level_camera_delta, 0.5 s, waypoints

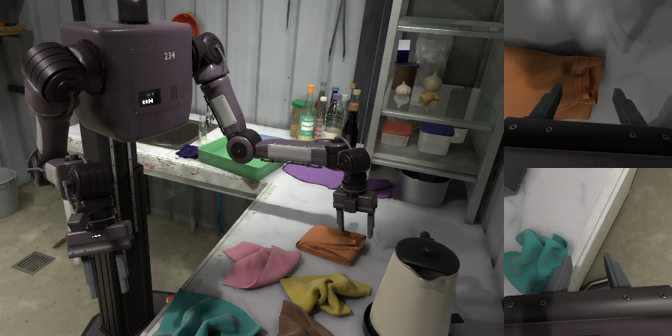R -246 532 579, 20 91 -37, -98 14 -17, 45. L 323 611 932, 15 98 -10, 83 -18 -52, 72. Camera 676, 2 42 91, 100 -5 0

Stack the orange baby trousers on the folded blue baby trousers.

R501501499 L510515486518500528500
